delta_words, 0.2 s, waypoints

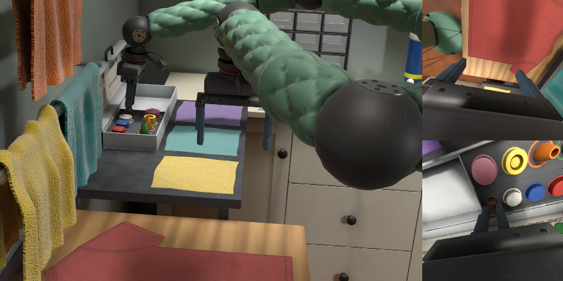R -210 631 1887, -11 99 1, -10 0 -99, 17. L 60 456 1170, 0 100 0, -99 0 10, 110. Base. Camera 708, 2 37 93, 100 -4 0

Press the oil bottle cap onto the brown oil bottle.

R right 1 down 14 tipaway 0 close 17 L left 1 tipaway 0 B500500500
